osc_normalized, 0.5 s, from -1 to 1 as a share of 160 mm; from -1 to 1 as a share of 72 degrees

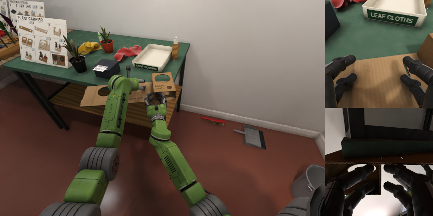R 707 -36 891, 100 1 0, -1 100 -4, 15, tips 18 -15 146, 18 16 146, -18 16 146, -18 -15 146. L 832 72 890, 81 -14 -56, -17 -98 0, 80, tips 18 48 146, 18 -48 147, -18 -48 146, -18 48 146. Base. Head -6 45. Camera 112 -9 1407, 70 -8 -71, -11 -99 0

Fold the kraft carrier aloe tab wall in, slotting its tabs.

[-0.166, 0.003, -0.001, 0.000, 0.000, 0.000, 0.76, 0.000, 0.000, 0.000, 0.000, 0.000, 0.000, 0.000, 0.000, 0.000, 0.000, 0.000, 0.000, 0.000, 0.000, 0.000, 0.000, 0.000, 0.000, -0.28, 0.000, 0.000, 0.000, 0.000, 0.000, 0.000, 0.000, 0.000, 0.000, 0.000, 0.000, 0.000, 0.000, 0.000, 0.000, 0.000, 0.000]
